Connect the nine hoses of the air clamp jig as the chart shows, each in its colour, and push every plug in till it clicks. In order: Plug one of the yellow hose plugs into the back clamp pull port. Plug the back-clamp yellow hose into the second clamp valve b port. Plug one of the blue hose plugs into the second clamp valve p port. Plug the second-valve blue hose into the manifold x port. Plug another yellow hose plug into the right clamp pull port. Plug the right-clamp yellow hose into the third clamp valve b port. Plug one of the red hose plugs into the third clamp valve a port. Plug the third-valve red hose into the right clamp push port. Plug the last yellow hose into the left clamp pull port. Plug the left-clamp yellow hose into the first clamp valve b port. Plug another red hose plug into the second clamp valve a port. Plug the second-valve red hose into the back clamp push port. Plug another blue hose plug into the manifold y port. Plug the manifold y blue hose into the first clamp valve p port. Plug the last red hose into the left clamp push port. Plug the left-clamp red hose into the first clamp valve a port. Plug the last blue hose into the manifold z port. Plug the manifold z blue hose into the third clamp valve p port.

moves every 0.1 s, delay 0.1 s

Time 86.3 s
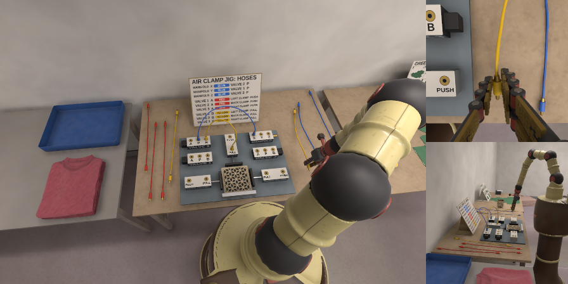C559 R624741361496597523599500517015e597578316

R465493479514492503500
R457490483515490504500e476502463
R450487487516489505500e483497473
R445481496518488506500e485495479
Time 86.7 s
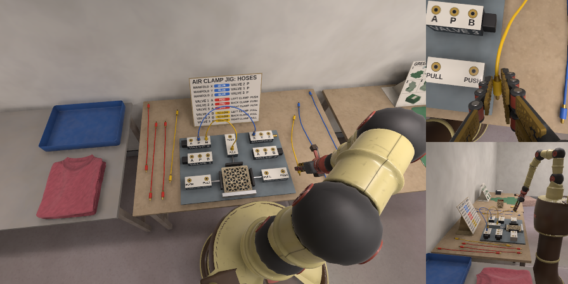C559 R610737356489591539596499528015e587579301

R440476504520487508500e486496484
R440473511520486509500e491497493
R445476515518487509500
R454489514513490508500
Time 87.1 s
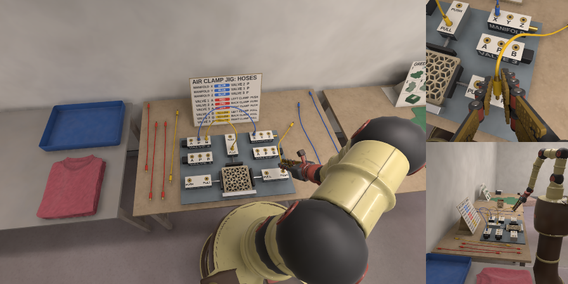C559 R584728361470575559589499546015e581577296

R463504511509494506500
R473521506506496504500
R482531502504497503500
R491530499503499502500
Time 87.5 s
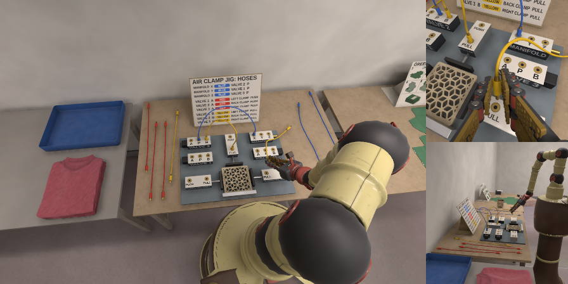C559 R575738363463569563586500551015e582588300

R496522498
R499511498
hold
R499499499
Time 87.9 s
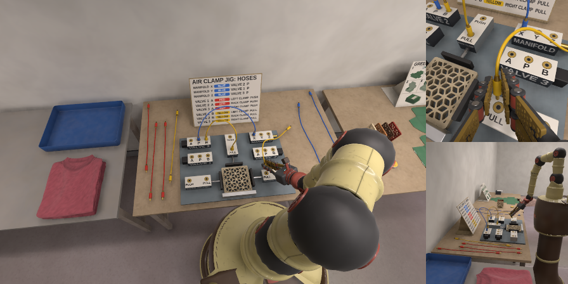C559 R574742363463568563586500551015e583594301

hold
hold
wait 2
R500499499
Re524493527
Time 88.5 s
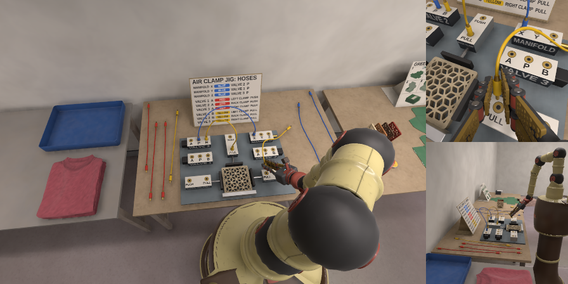C559 R574743363463568563586500551015e583594301

hold
Re523492526
Re523492526
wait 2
R501506496e508506506
R503514493e515512510
R504516493e515514510
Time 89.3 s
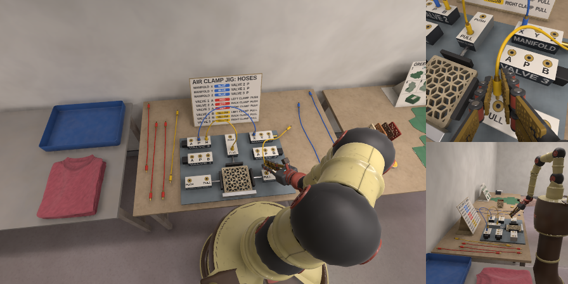C559 R575746362463568563586500551015e587597304

R502513496e511512509
R499506498e505506506
Re501503503
hold
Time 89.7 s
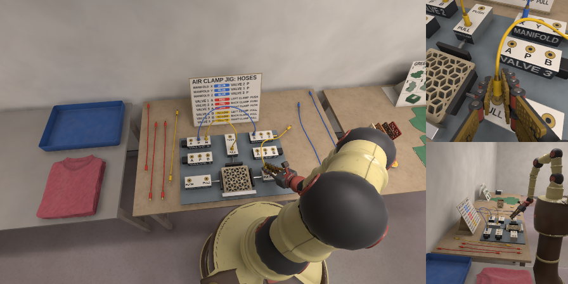C559 R575749361463568563586500550015e589599305

hold
R499499499
R499500500
R499501500
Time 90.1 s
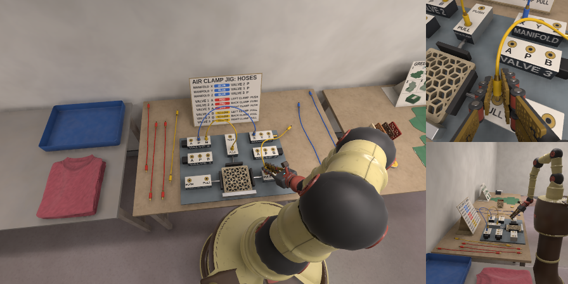C559 R575749361463568563586500551015e589599306

Re502502504
hold
hold
hold
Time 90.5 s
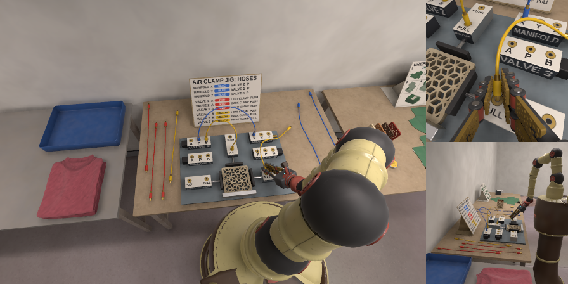C559 R575750361463568563586500551015e590600306

hold
R500501497
R501501495
R502501491
R504500488
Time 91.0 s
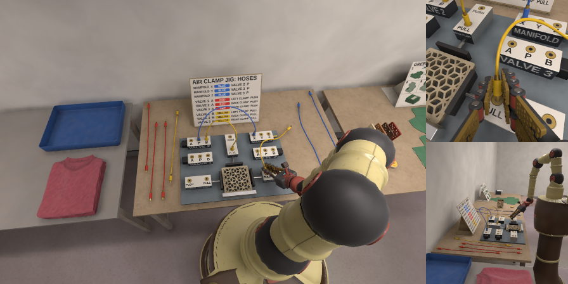C559 R576750360463567564586499551015e591601305

R505501486
R505503486
R504506487
R503509488
